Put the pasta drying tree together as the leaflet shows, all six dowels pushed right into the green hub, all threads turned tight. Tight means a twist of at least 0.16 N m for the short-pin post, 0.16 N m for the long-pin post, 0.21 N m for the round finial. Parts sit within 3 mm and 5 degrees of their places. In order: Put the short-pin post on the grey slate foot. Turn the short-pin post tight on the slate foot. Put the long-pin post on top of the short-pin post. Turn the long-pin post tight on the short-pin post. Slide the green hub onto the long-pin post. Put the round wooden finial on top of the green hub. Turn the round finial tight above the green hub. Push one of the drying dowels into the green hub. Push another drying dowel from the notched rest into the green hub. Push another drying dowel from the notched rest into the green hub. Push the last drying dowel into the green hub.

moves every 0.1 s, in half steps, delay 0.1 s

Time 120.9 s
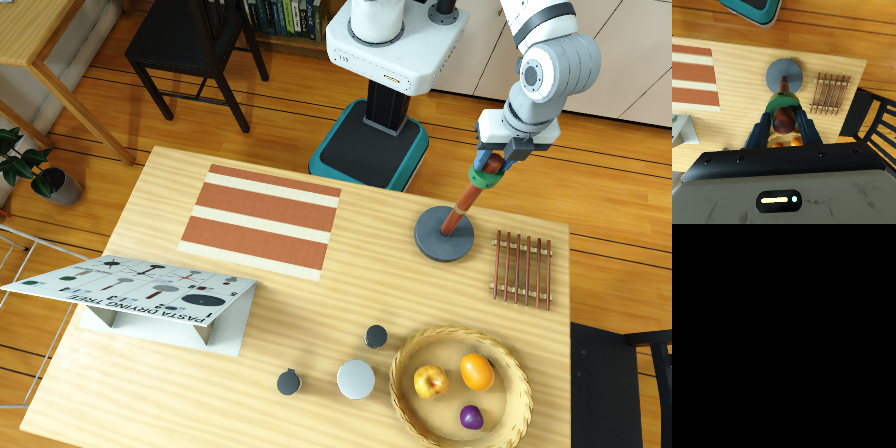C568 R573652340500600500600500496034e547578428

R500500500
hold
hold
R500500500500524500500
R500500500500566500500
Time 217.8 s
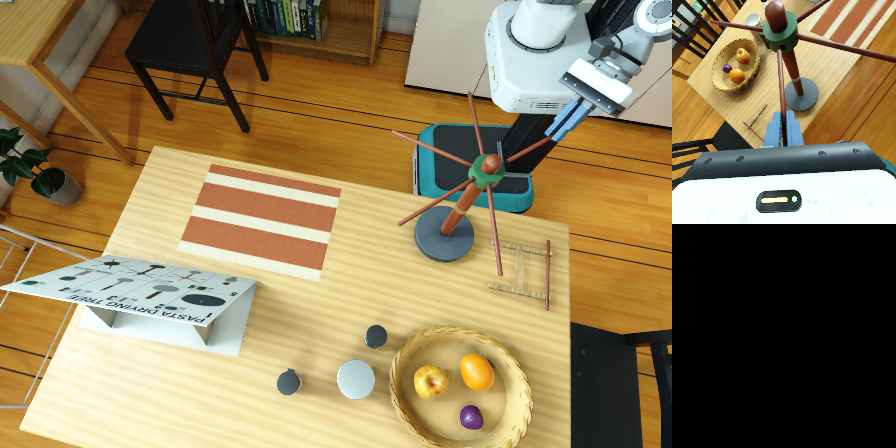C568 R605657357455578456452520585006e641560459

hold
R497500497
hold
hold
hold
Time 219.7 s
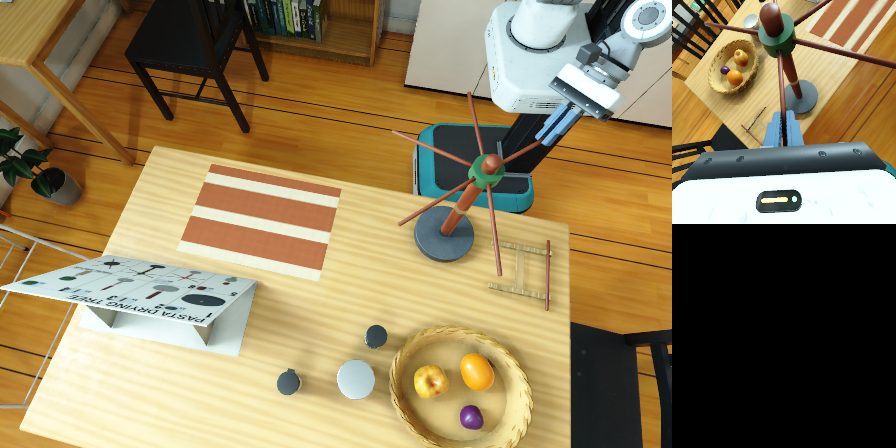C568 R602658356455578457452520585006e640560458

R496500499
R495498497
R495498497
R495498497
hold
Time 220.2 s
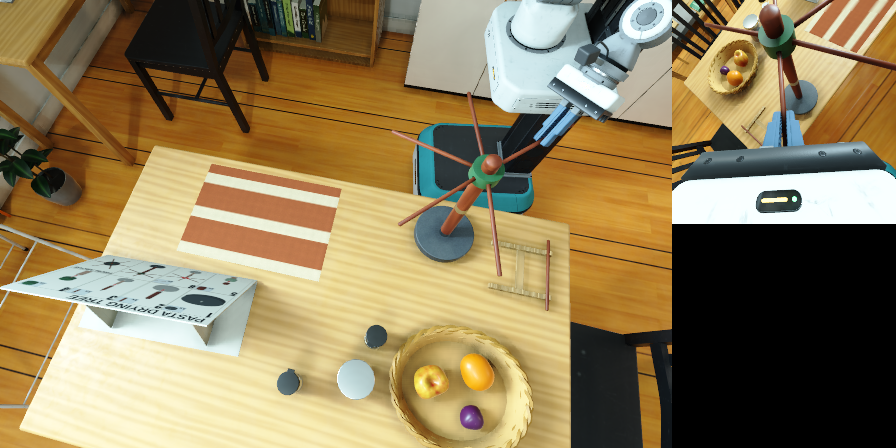C568 R602658356455578457452520585006e640560457

R497498497
R495500497
R495500497
R494500499
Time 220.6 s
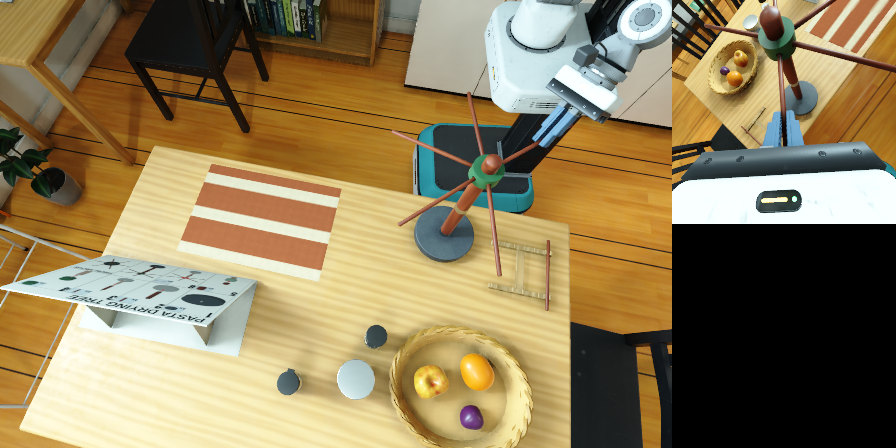C568 R601658355455578457452520585006e640560457

R496498499
R497498497
R497498497
R495500497
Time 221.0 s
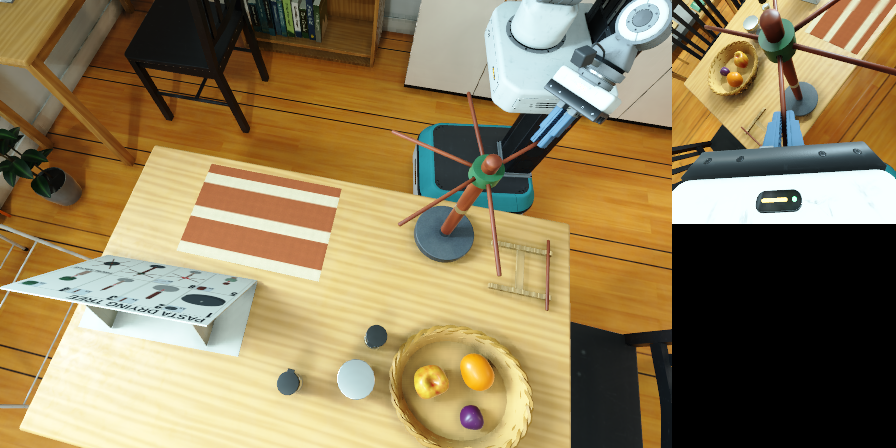C568 R600658355455578457452520585006e639560456

R494500499
R494500499
R496498499
R497498497
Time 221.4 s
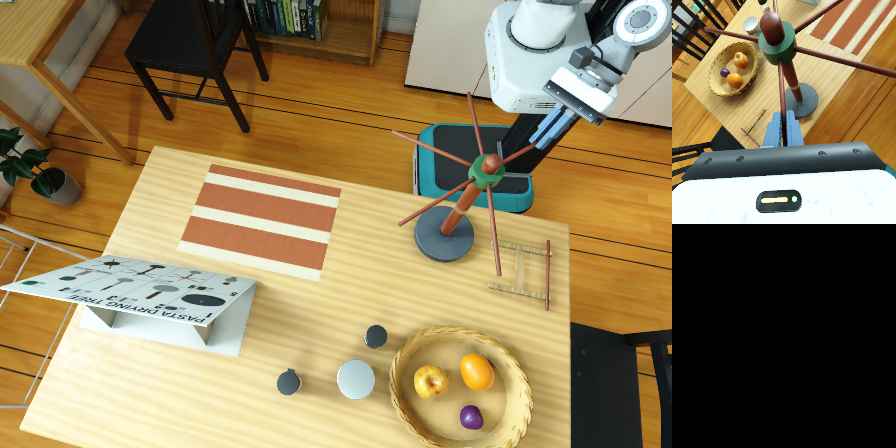C568 R599658354455578456452520585006e639560456

R495498497
hold
R496500499
R496500499
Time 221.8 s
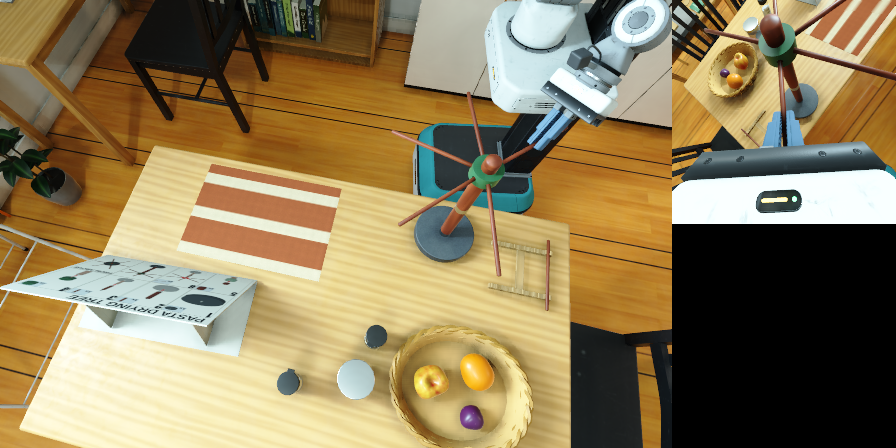C568 R598658354455578457452520585006e639561455

R495500497
R500500500
hold
hold
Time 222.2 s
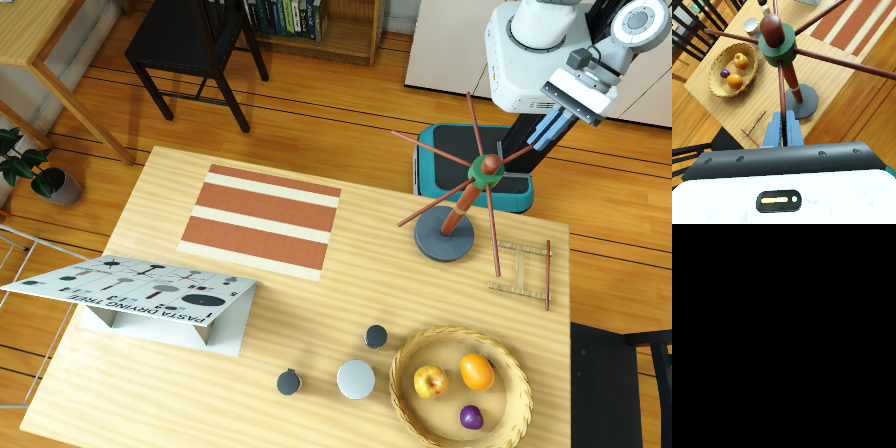C568 R598658354455578457452520585006e639561455

hold
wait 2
R498498500500500500515
hold
hold
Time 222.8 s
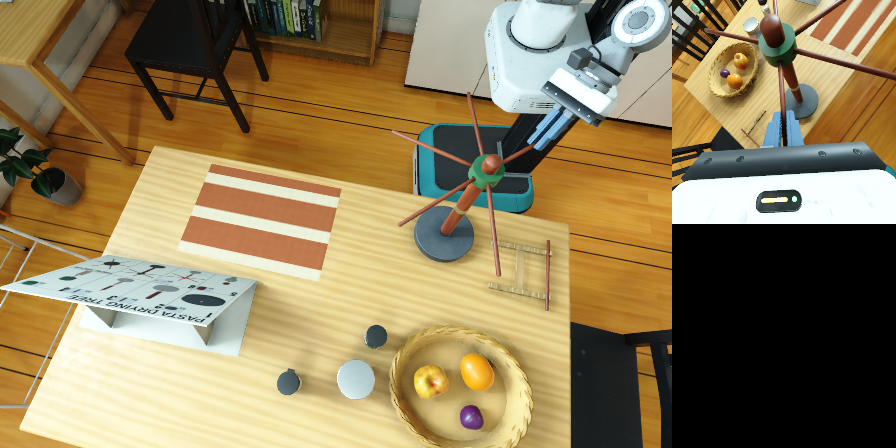C568 R598658354455578457452520585010e639561455

hold
hold
hold
R500490500
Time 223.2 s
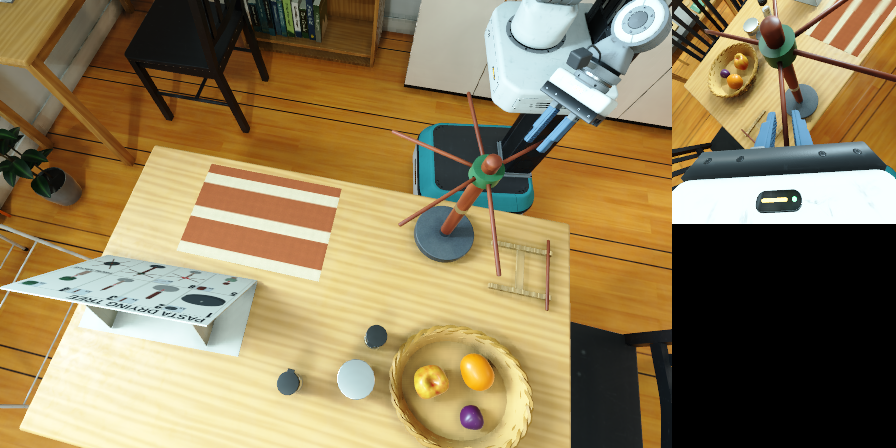C568 R598658354455578457452520585021e639561455

R500476500
R502450499
R508434492498496500512
R534434473499484498500
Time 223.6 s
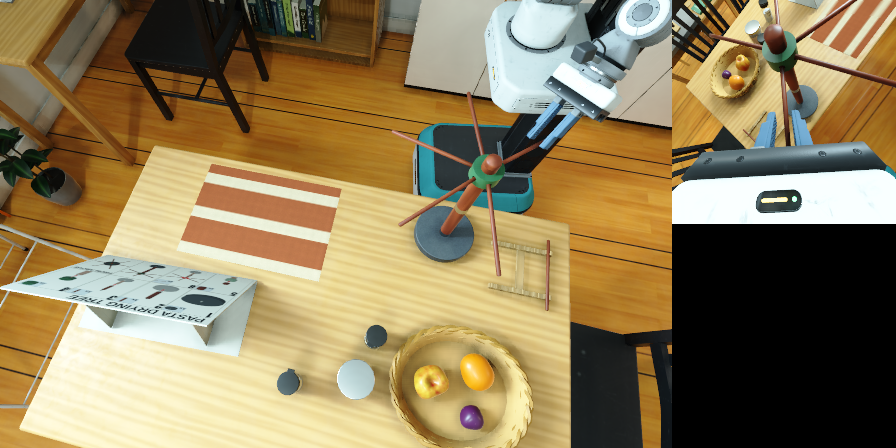C568 R598651353455578456452520585021e640560460

R559454453500470494500
R577498439502462490500
R580542438502460490500
R577574441504462491500
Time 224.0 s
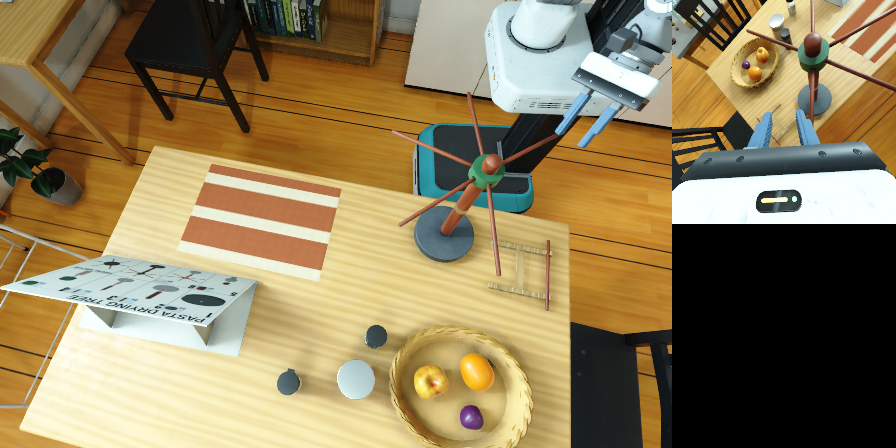C568 R610646344468580449437522574033e640560456

R574586442504462491500
R571592448502464492500
R568596451500466494500
R563600456499468498500
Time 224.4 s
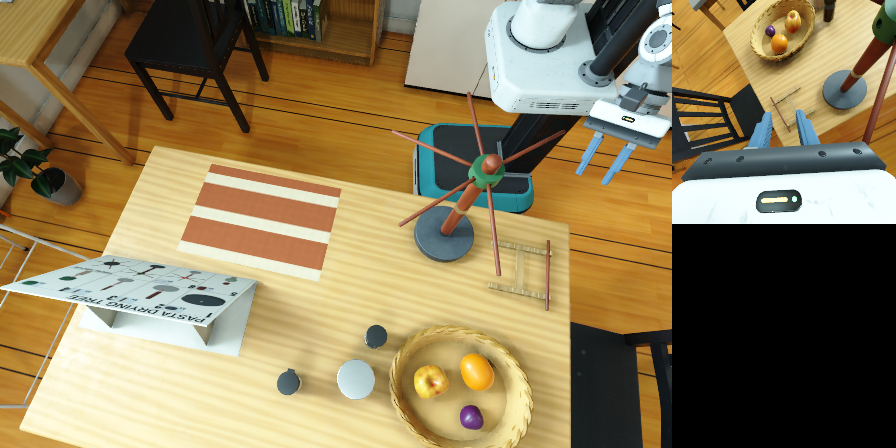C568 R624662333486582445421524557033e640565442

R557604461498470500500
R552610466498474501500
R546612472497476503500
R536616478496478509500
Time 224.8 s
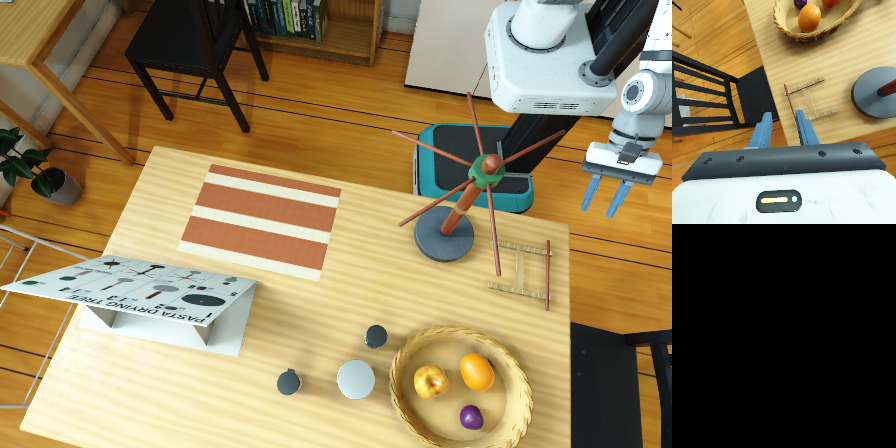C568 R635683325496582442412525540033e641573425

R529618485495482513500
R520620493498484518500
R510620501500488523500
R500612508502488525500
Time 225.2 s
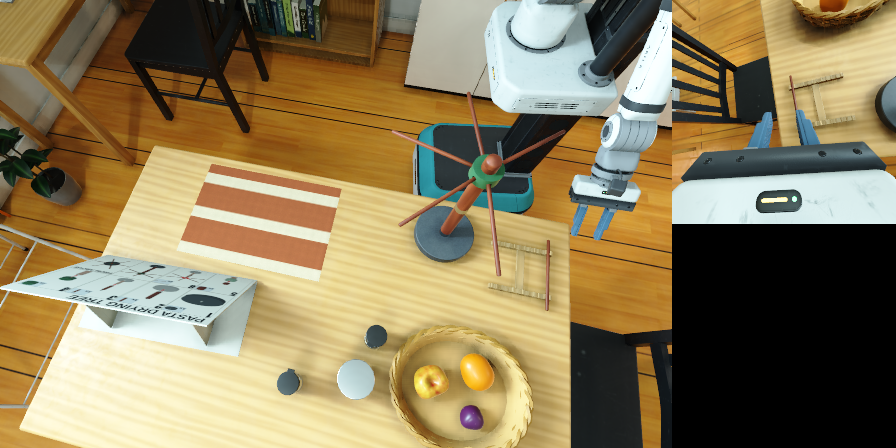C568 R640706322496580440405516528033e643585409

R493602511502490523500
R491582504501494519500
R491564494501498511500
R493542488500500506500
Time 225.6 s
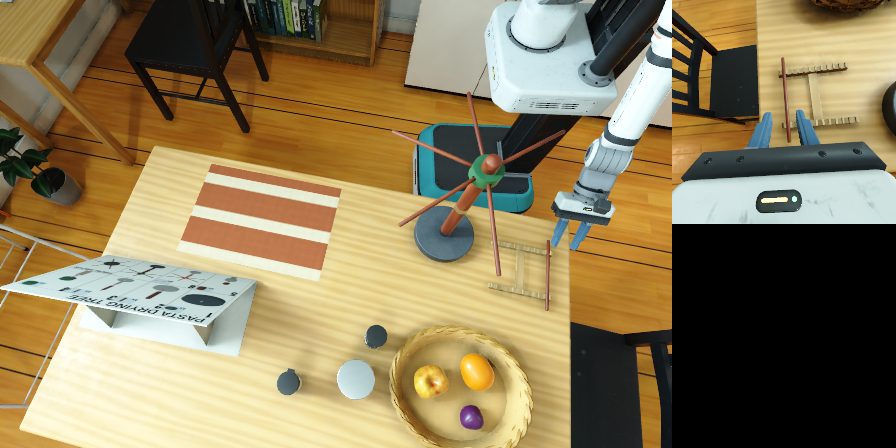C568 R639725323487580441403501523033e645596398

R495524488
R500510494
hold
hold
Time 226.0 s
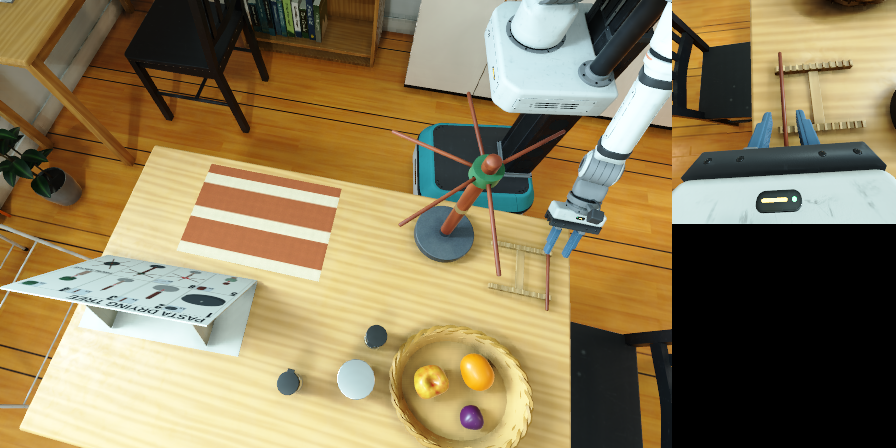C568 R638730321486580441403500523033e645599396

hold
hold
R497506495500500500483
R497514489
R497526481
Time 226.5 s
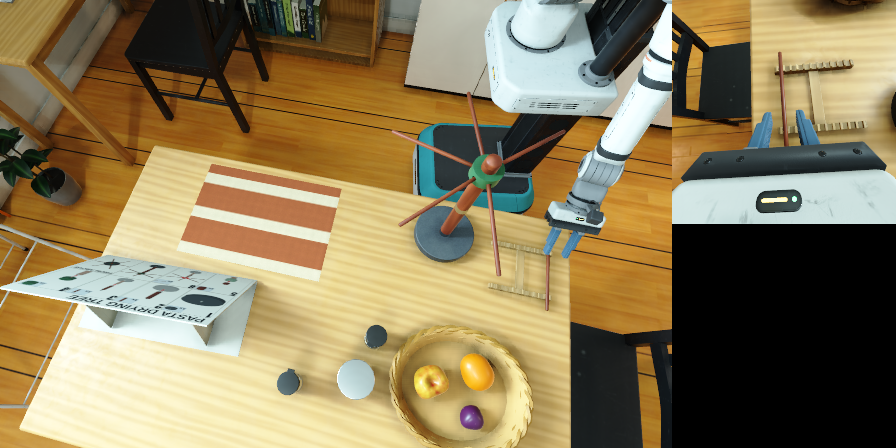C568 R638731320486580441403500523028e645600395

R496532476
R494534476
R493530478
R496524483
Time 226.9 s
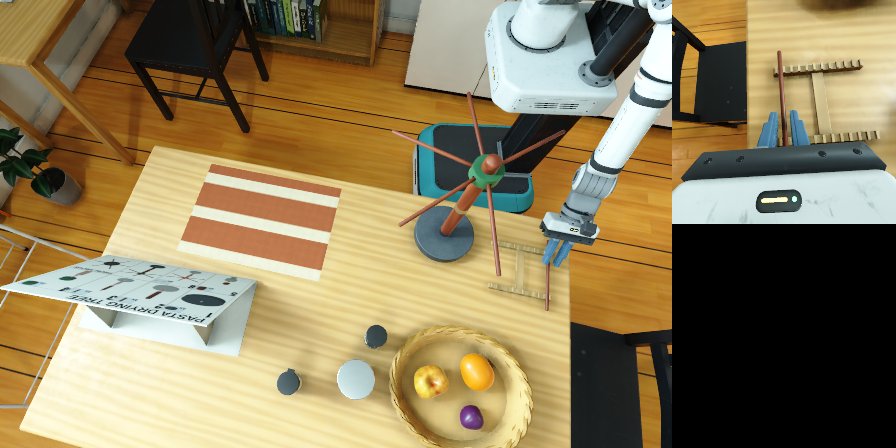C568 R637738316486580441403500523016e644607390

R499516489
R500508494
hold
hold
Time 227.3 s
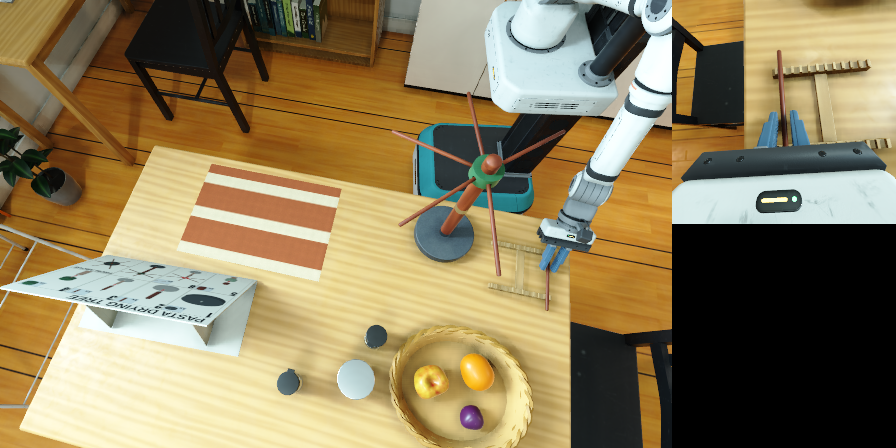C568 R637740314486580441403500523016e644609389

hold
R500498502500500500483
hold
R500500500
hold
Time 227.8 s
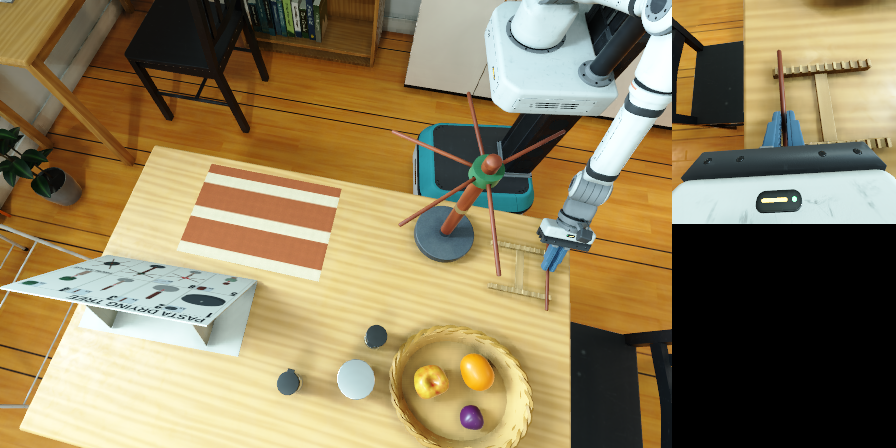C568 R637740314486580441403500523007e644609389

hold
hold
R500490500
R500476500500500498500
R500450498499502496500
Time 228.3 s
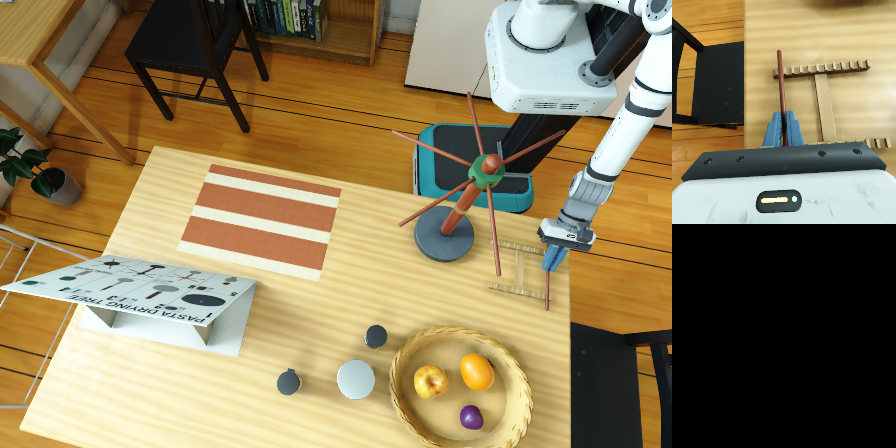C568 R637738314486580441403500523006e644608390

R503430495496506491500
R507418489494514482500
R509418488492520473500
R509420488491524469500
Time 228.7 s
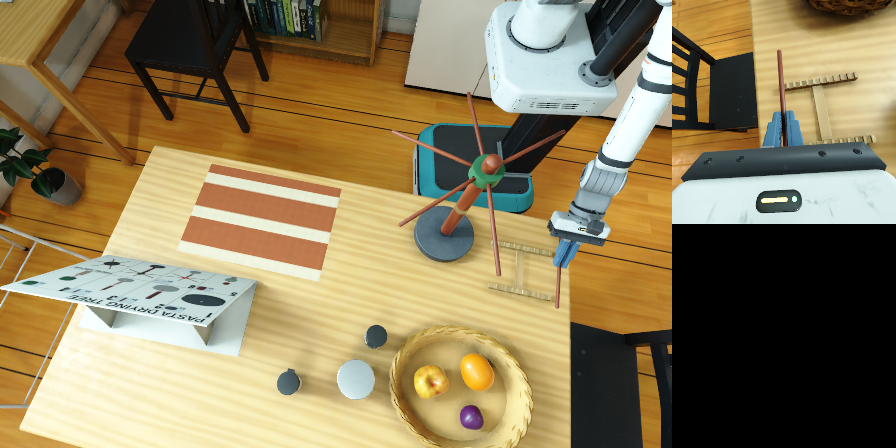C568 R638723312490579439406512531006e643598397

R508418492491526469500
R505418495493528469500
R504418499494528467500
R501418502496528468500
